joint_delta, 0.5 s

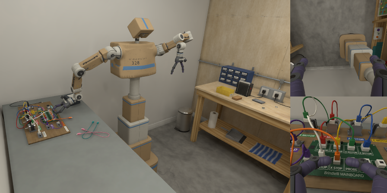R joints -16 68 -97 73 29 -72 -99, -72 -760 50, 5 -92 -40, -100 -6 1, 25, tips 0 -21 130, 0 21 130. L joints 130 40 -105 123 -83 32 -99, 313 262 379, 0 0 -100, 0 -100 0, 126, tips 0 75 146, 0 -74 147. Torso joints 717. Base. Camera 1482 -1009 814, -73 57 -38, 59 80 6

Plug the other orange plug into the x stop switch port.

R515516467542539474478499t500500500i500500500 L500500500500500500499500 B500500500
